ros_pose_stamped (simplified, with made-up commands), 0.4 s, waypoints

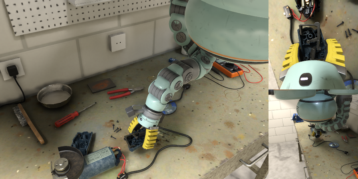R 68 310 53, -1 43 -90, 100 2 -1, 58. Camera -383 631 667, 67 -44 -59, -55 -84 0
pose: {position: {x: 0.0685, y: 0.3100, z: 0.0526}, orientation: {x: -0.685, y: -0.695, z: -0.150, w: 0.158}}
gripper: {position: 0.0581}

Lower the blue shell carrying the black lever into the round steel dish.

pose: {position: {x: 0.0776, y: 0.3138, z: 0.0683}, orientation: {x: -0.684, y: -0.696, z: -0.150, w: 0.157}}
gripper: {position: 0.0482}
